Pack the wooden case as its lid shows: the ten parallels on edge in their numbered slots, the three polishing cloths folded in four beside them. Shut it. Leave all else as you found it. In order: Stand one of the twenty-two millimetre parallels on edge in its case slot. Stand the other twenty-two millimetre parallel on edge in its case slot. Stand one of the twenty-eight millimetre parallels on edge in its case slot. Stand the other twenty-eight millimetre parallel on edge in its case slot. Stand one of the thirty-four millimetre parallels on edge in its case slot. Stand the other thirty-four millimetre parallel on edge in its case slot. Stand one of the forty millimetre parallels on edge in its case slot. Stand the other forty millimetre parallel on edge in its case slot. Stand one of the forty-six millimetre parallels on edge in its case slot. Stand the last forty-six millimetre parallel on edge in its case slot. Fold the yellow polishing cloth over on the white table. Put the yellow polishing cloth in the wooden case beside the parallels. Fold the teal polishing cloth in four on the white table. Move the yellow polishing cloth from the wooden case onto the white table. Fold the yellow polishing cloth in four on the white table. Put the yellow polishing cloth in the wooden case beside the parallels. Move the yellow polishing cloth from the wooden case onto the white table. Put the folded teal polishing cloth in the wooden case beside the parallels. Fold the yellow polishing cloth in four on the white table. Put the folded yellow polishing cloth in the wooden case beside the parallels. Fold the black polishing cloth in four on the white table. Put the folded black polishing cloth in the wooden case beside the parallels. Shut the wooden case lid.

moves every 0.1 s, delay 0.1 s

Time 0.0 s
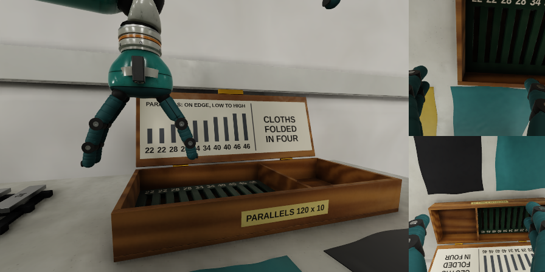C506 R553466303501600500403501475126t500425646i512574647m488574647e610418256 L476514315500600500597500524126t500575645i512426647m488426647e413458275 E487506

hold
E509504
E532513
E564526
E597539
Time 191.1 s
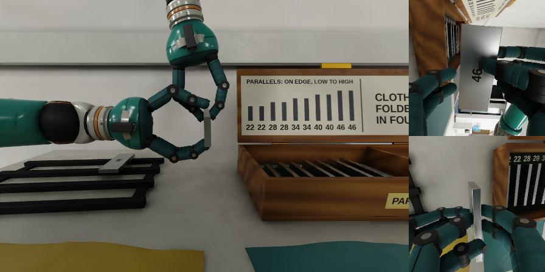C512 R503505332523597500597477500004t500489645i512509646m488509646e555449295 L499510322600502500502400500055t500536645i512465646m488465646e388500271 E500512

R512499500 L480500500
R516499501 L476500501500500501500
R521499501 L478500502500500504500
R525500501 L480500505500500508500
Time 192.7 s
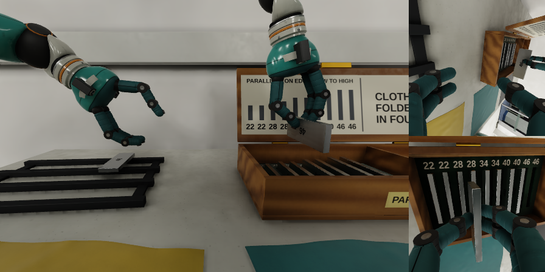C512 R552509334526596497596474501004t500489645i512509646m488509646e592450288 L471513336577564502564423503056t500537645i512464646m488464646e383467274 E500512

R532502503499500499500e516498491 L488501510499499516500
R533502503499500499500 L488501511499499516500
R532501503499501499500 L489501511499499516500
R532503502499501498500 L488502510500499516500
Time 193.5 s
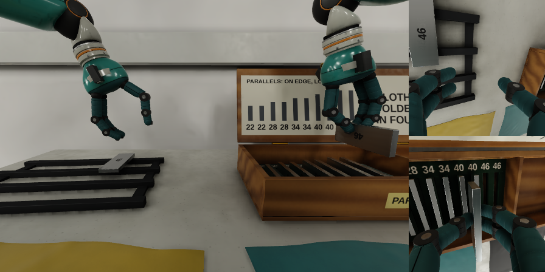C512 R581512336529596495596471501004t500489645i512509646m488509646e607452279 L460515346538592502592462506057t500538645i512464646m488464646e395455283 E500512

R531503502499500499500e510499492 L487506510499500515500
R530503503499500499500e508499493 L487508510500500513500
R524505502e507501494 L486512510500500511500
R518508502500500499500t500530482m500476487 L485514510500500510500
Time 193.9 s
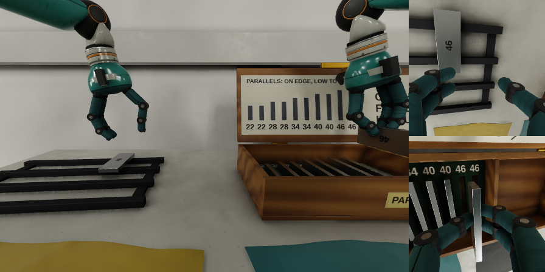C512 R594514337530595493595470501004t500489645i512509646m488509646e611452276 L453518351518598501598482507057t500538645i512463646m488463646e403453287 E500512

R512514500 L484519509499500509500
R507516500 L485518509499500508500
R503515500 L487515507500500507500
R501512500 L490511506500500506500
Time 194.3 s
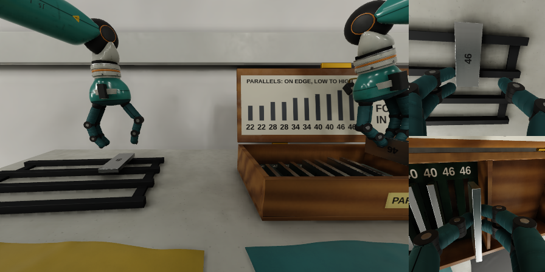C512 R599521337531595493595469501004t500489645i512509646m488509646e613455274 L446526355505600500600495507057t500538645i512463646m488463646e408455290 E500512

R500506500 L494507504500500504500
R500503500 L497504501
hold
hold
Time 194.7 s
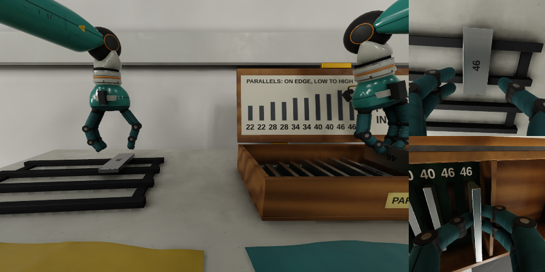C512 R600524337531595493595469501004t500489645i512509646m488509646e613457275 L444528356500600500600500507057t500538645i512463646m488463646e410457291 E500512

L500500500
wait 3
R500497500
hold
hold
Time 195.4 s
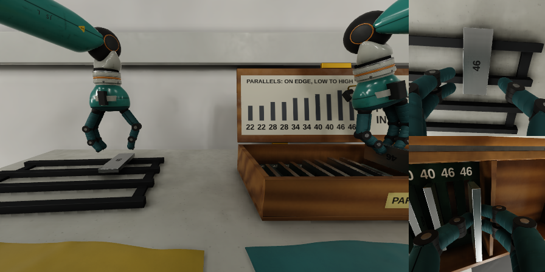C512 R600524337531595493595469501004t500489645i512509646m488509646e613457275 L444528356500600500600500507057t500538645i512463646m488463646e410457291 E500512

R499498499
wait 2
R500500500
R500501500 L500502500
R500503499500500501500 L499505500
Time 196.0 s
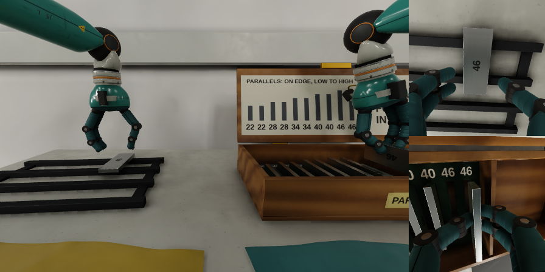C512 R600524337531595493595469501004t500489645i512509646m488509646e613456275 L444529356500600500600500507057t500538645i512463646m488463646e410457291 E500512

R501506499 L499508500
R501507498501500502500 L499511500
R500507499501499502500 L500512500
R500506499 L500512500
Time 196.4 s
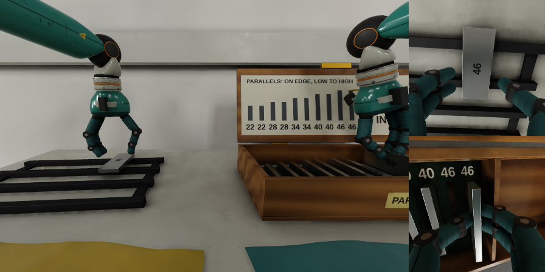C512 R600527336529595494596471501004t500489645i512509646m488509646e614458274 L444533356500600500600500507057t500538645i512463646m488463646e410459291 E500512

R500506500 L499511500
R500505500 L499510500
R499504500 L500509500
R499503499 L500507500
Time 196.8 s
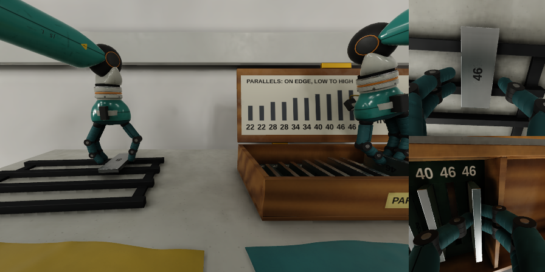C512 R600530336529596494596471502004t500489645i512509646m488509646e615459274 L444537357500600500600500506057t500538645i512463646m488463646e410461292 E500512

R500503499 L499506500
L500504500
R500502500
L500500500
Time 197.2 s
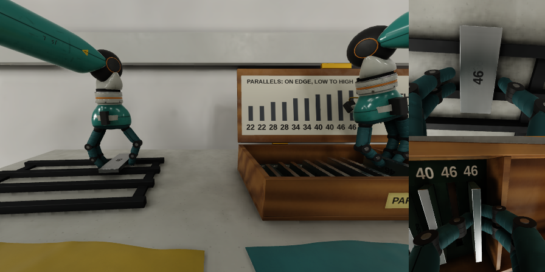C512 R600531336529596495596471502004t500488645i512509646m488509646e615460274 L444540357500600500600500507057t500538645i512463646m488463646e411463292 E500512

hold
hold
hold
hold
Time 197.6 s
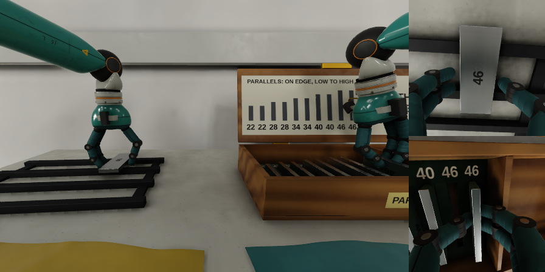C512 R600531336529595495596471502004t500488645i512509646m488509646e615460274 L444540357500600500600500507057t500538645i512463646m488463646e411463292 E500512

Lm500499501
hold
hold
hold
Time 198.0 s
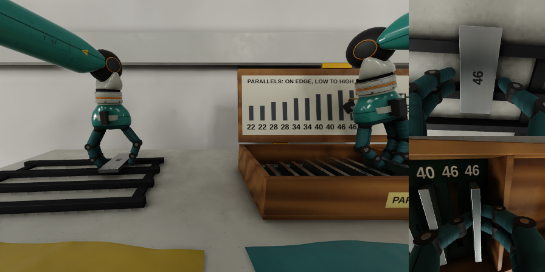C512 R600531336529595495596471502004t500488645i512509646m488509646e615460274 L444540357500600500600500507058t500538645i512463646m488463647e411463292 E500512

hold
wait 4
Lm500501500
hold
hold
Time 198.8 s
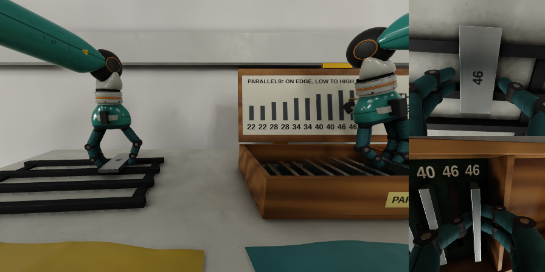C512 R600532336529595495596471501004t500488645i512509646m488509646e615460274 L444540357500600500600500507058t500538645i512463646m488463647e411463292 E500512

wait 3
R499499499500500499500
R499499500500500497500 Lm500500499
R499499500499500495500
R500498500500500493500
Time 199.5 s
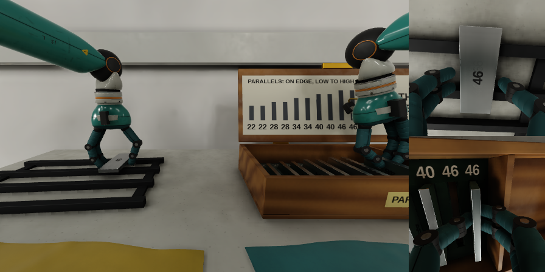C512 R600532336531595495595469501004t500488645i512509646m488509646e614460274 L444540357500600500600500507058t500538645i512463646m488463647e410463292 E500512

R500498500500500493500
R500499500500500493500
R500499500500500494500
R501499500500500495500
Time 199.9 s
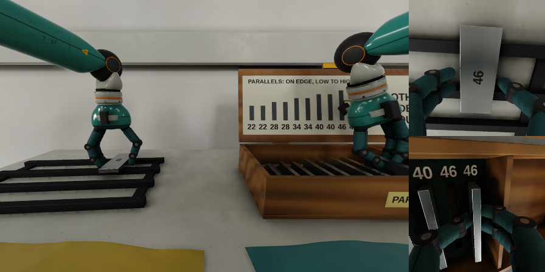C512 R600531336540591495591460501004t500488645i512509646m488509646e612460277 L444540356500600500600500507058t500538645i512463646m488463646e411463292 E500512

hold
hold
R502499500499500499500
hold
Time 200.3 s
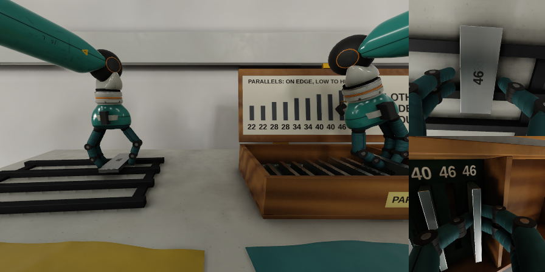C512 R600531336544590495590456501004t500488645i512509646m488509646e611460278 L444540357500600500600500507058t500538645i512463646m488463646e411463292 E500512

hold
Rt500517492i500487494m500487494 Lt500492500i500508500m500508500
Rt500499500i500499500m500499500 Lt500488500i500512500m500512500
Rt500498500i500501500m500501500 Lt500488500i500512500
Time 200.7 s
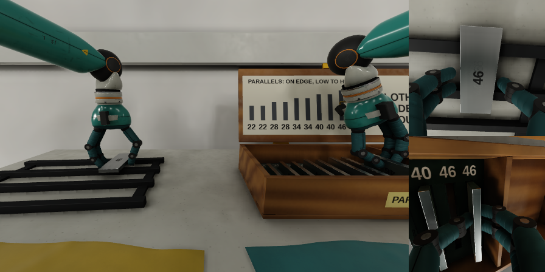C512 R600531337544589494590456502005t500488645i512509646m488509646e611460278 L444540357500600500600500507051t500535645i512466646m488466646e411463292 E500512

Rt500498500i500503500m500503500 Lt500492500i500512500m500511500
Rt500500499 Lt500494498i500504499m500503499
Rt500500499 Lt500481494i500513496m500513497
Lt500468487i500522492m500522493
